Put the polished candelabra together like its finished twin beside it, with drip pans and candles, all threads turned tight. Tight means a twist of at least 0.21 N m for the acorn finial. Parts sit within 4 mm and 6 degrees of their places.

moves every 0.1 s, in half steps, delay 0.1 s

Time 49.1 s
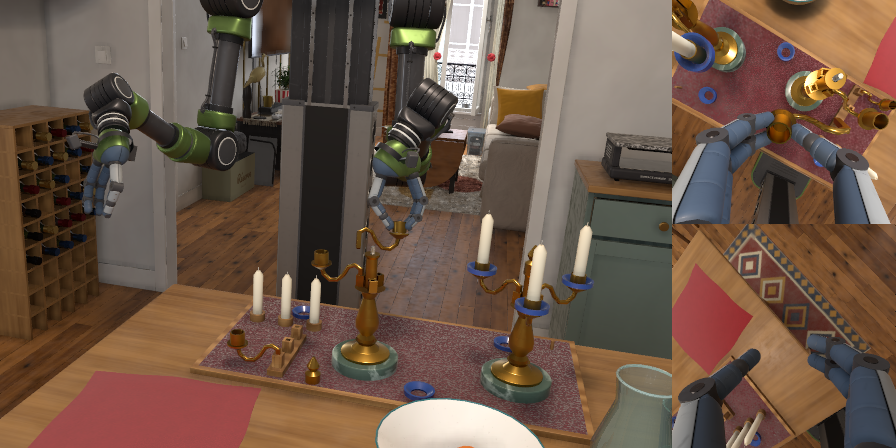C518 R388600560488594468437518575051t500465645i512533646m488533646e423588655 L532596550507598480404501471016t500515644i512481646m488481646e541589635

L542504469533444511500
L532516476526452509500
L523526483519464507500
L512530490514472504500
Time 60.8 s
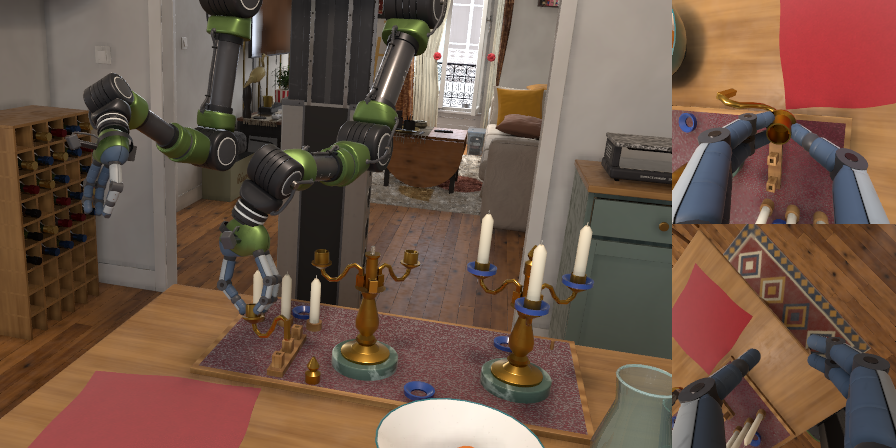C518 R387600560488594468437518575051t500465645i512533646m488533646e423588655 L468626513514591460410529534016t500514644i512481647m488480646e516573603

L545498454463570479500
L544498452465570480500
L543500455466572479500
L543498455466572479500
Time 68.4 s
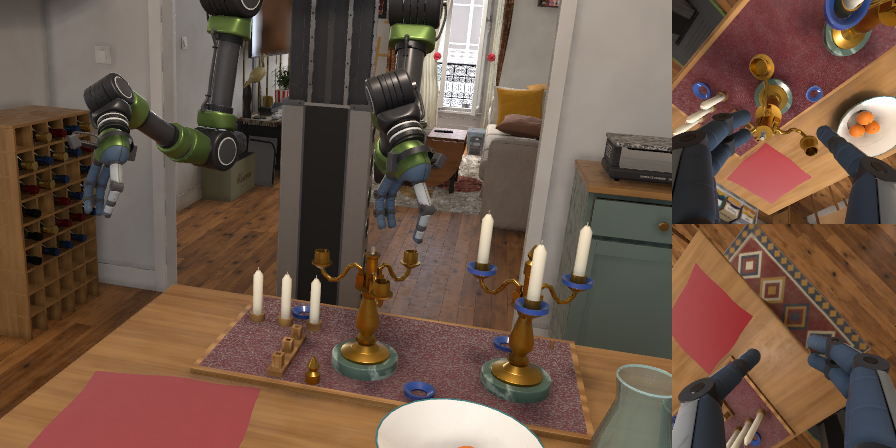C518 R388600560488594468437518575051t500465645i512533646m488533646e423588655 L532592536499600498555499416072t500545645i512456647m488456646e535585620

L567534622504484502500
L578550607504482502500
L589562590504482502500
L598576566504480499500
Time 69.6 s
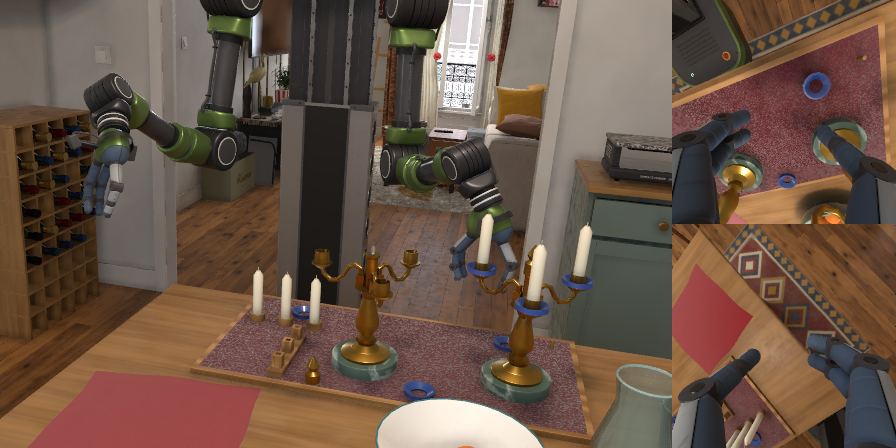C518 R388600560488594468437518575051t500465645i512533646m488533646e423588655 L576627558497600502578503438072t500545645i512456647m488456646e541590647

L586600484502484499500
L563590488
L538578492499492498500
L517554496
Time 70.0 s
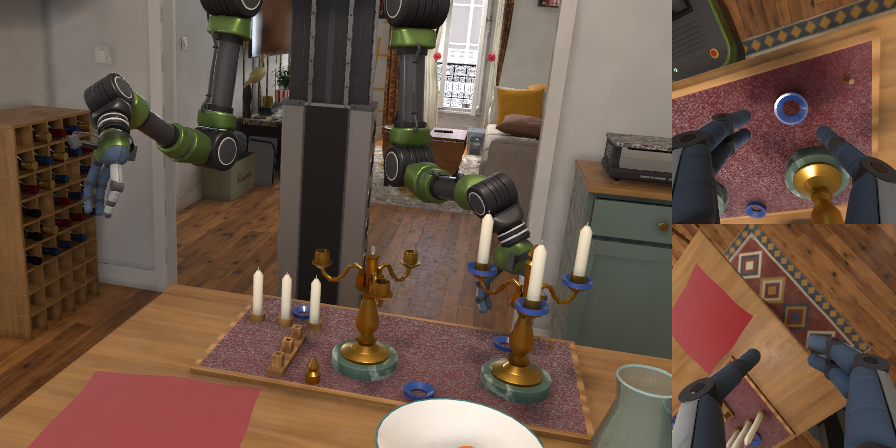C518 R388600560488594468437517575051t500465645i512533646m488533646e423588655 L590644556497600502583504445072t500545645i512456647m488456646e544589641

hold
hold
hold
L499504496
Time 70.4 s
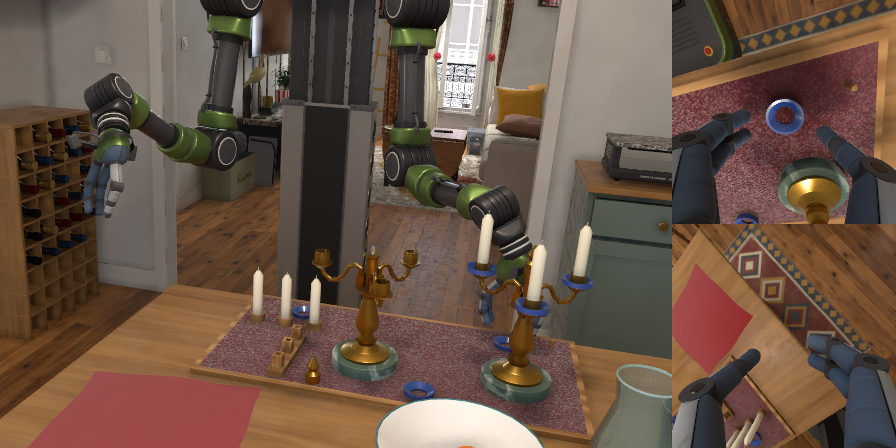C518 R388600560488594468437517575051t500465645i512533646m488533646e423588655 L591647556497600502584503446072t500545645i512456647m488456646e544589641

hold
L500514494t500495500i500505500m500505500
L503530495
L503546495t500495500i500505500m500505500
L502552496t500495500i500505500m500505500
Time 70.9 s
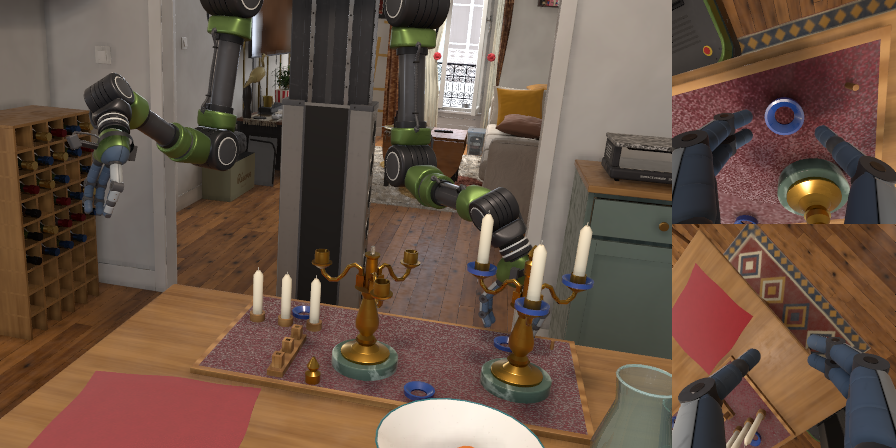C518 R388600560488594468437517575051t500465645i512533646m488533646e423588655 L591650556497600502584503446064t500541645i512460647m488460646e544589640

L500544497t500495500i500505500m500505500
L500528497t500495500i500505500m500505500
Lt500495500i500505500m500505500
Lt500495500i500505500m500505500
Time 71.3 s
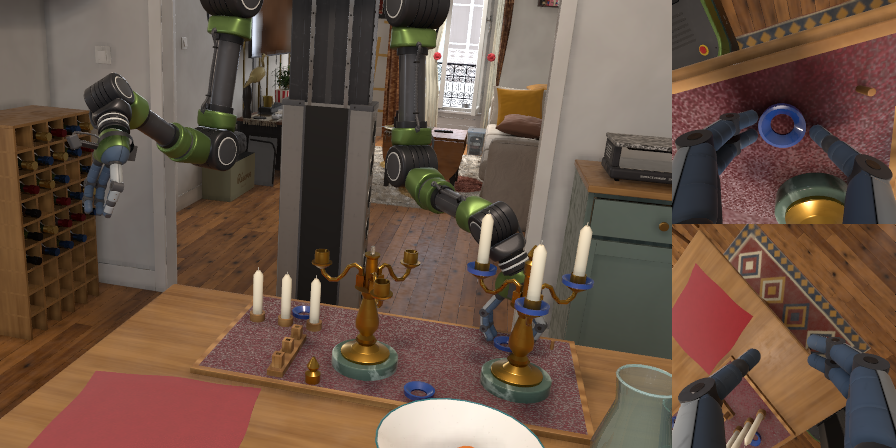C518 R388600560488594468437517575051t500465645i512533646m488533646e423588655 L592656556497600502584503446054t500536645i512465647m488465646e544589640

Lt500495500i500505500m500505500
Lt500495500i500505500m500505500
Lt500498500i500502500m500501500
Lt500494499i500505499m500504499
L500504500t500490497i500508498m500507498
Lt500488497i500509498m500508498
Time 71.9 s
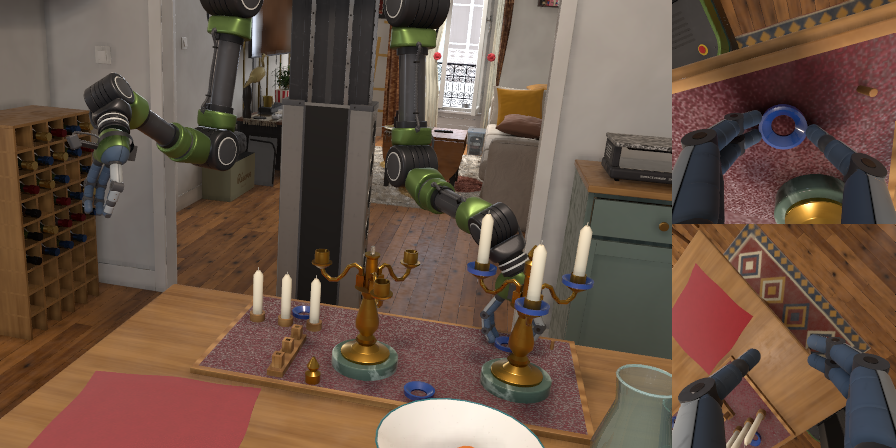C518 R388600560488594468437517575051t500465645i512533646m488533646e423588655 L592656556497600501584503446047t500533646i512468647m488468647e544589640

Li500509498m500509498
Li500510498
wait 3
L499500498
L499480498
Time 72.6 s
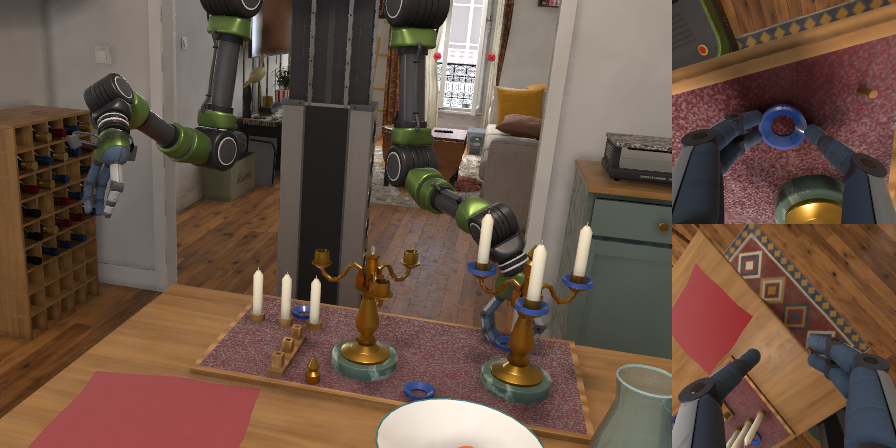C518 R388600560488594468437517575051t500465645i512533646m488533646e423588655 L592656556497600501584503446046t500531645i512468647m488469646e544589640

L496454498500498500500
L484430500498496501500
L470414502497494500500
L450404506497492500500
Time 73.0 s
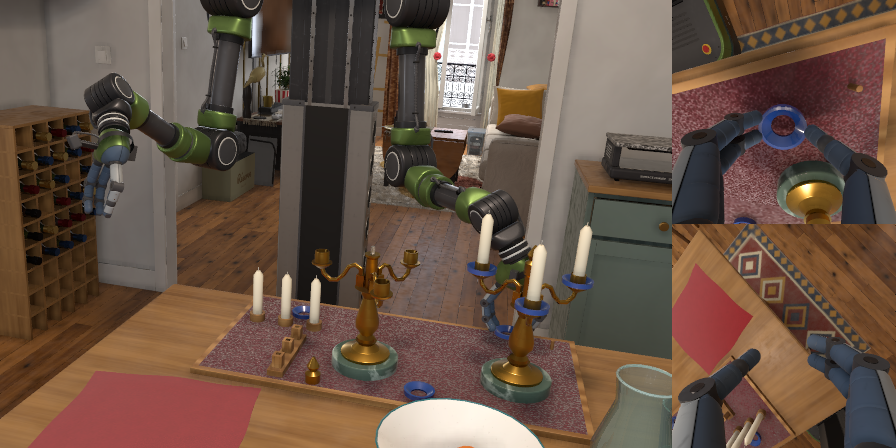C518 R388600560488594468437517575051t500465645i512533646m488533646e423588655 L590646556497600500585503447046t500531645i512468647m488469646e543589642

L432398510496490498500
L418396512494490500500
L411396510494492500500
L408398502496494501500
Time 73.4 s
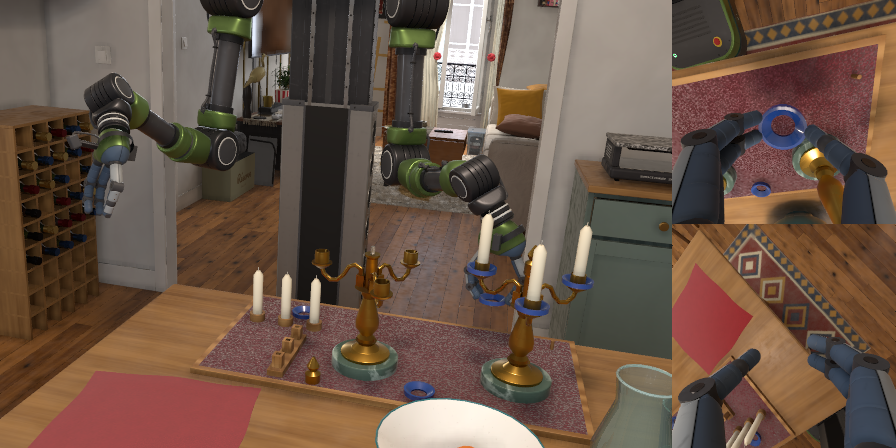C518 R388600560488594468437517575051t500465645i512533646m488533646e423588655 L578628558498600497588500452046t500531645i512468647m488469646e541590647

L405400497497498503500
L403402485498504501500
L403404472498508501500
L401410461501514502500
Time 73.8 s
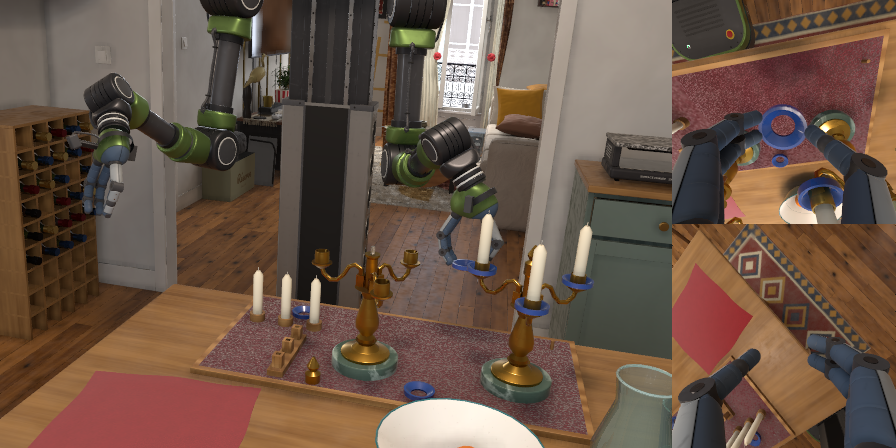C518 R388600560488594468437517575051t500465645i512533646m488533646e423588655 L562611557498600495587499451046t500531645i512468647m488469646e541589645

L403414451503518503500
L402420444503520503500
L405426441503522503500
L410446440503520503500
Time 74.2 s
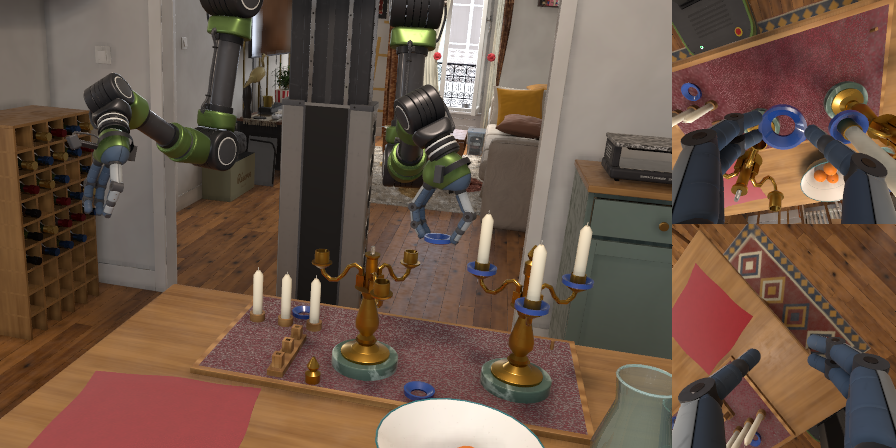C518 R388600560488594468437517575051t500465645i512533646m488533646e423588655 L546597549497600496582500442046t500531645i512468647m488469646e539588631

L417472445503520503500
L437506457503516503500
L457534471503512503500
L477550483501510502500
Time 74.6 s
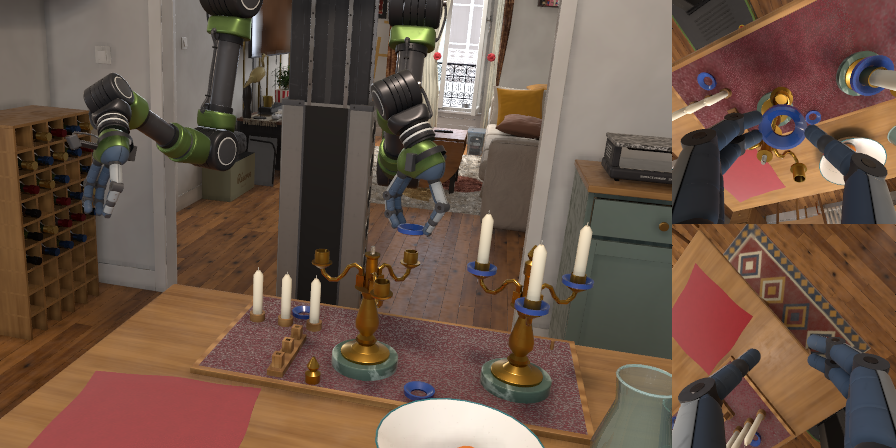C518 R387600560488594468437517575051t500465645i512533646m488533646e423588655 L535595542496600498576502435046t500531645i512468647m488469646e536586623

L489552491
L496538495
L499522496500502500500
hold
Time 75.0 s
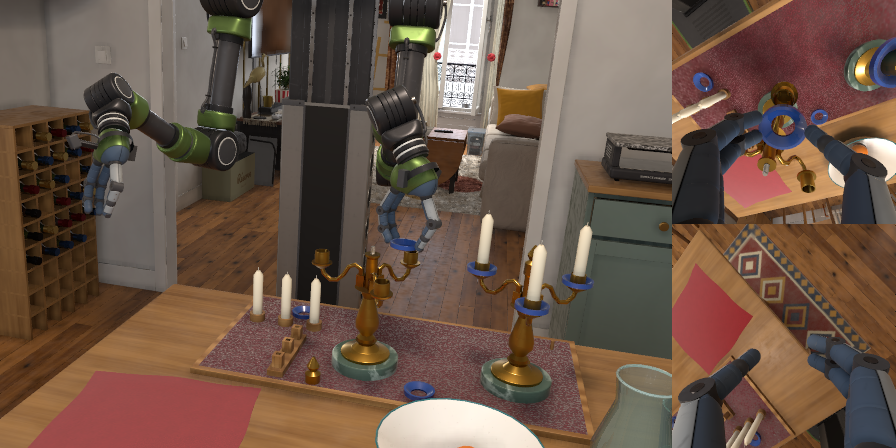C518 R388600560488594468437518575051t500465645i512533646m488533646e423588655 L533601541495600498574502432046t500531645i512468647m488469646e536586625

hold
hold
hold
L510506512
L521510524
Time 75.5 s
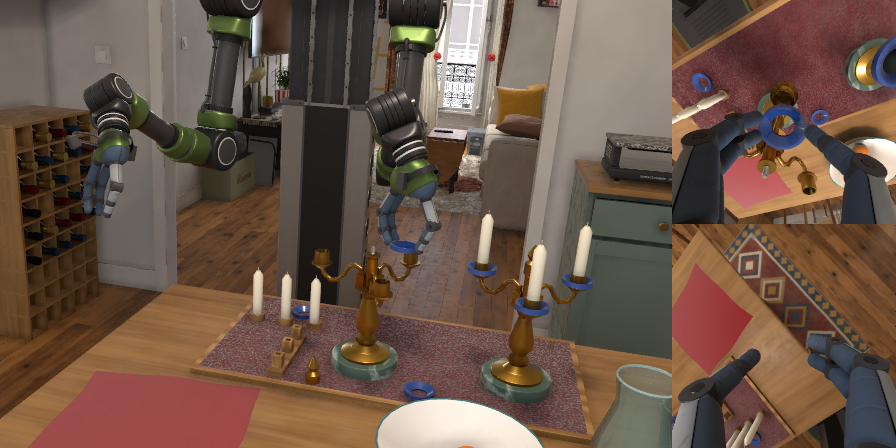C518 R388600560488594468437517575051t500465645i512533646m488533646e423588655 L533602541495600499573502432046t500531645i512468647m488469646e536587626

L524512532
L522514526
L514516517
L507516505502500499500
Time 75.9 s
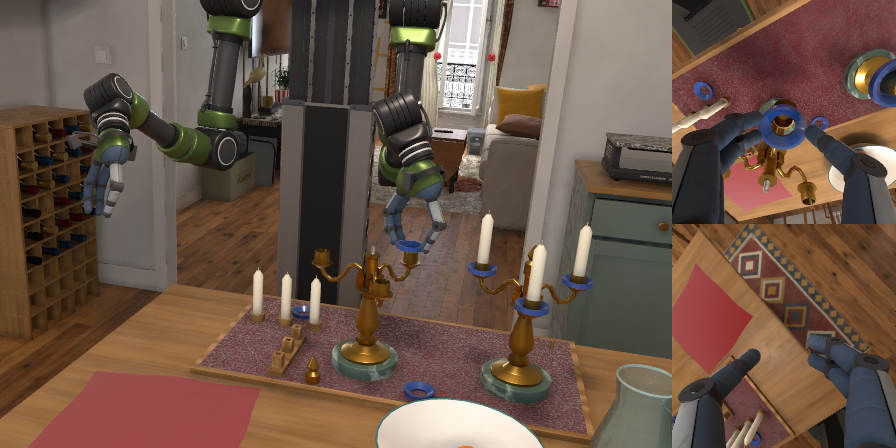C518 R388600560488594468437518575051t500465645i512533646m488533646e423588655 L537603546495600498573502432046t500531645i512468647m488469646e537588632

L503516500
L500516497
L500514497
hold
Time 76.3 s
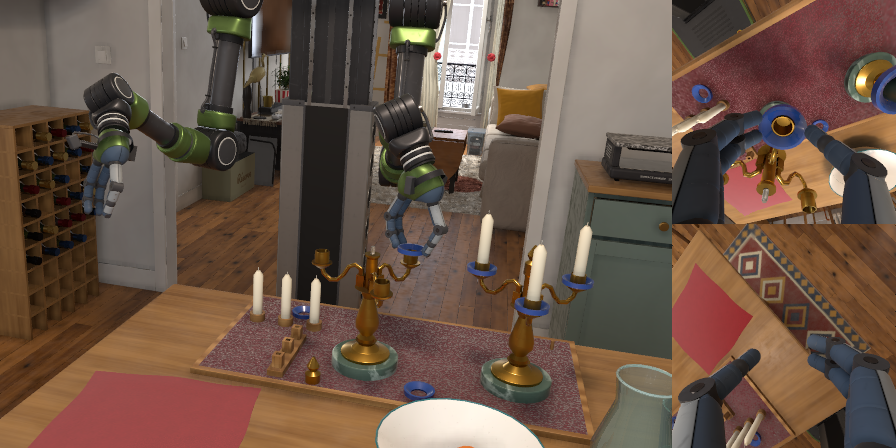C518 R388600560488594468437517575051t500465645i512533646m488533646e423588655 L537605547496600499573502432046t500531645i512468647m488469646e538588633

hold
hold
L499518496
L499530496
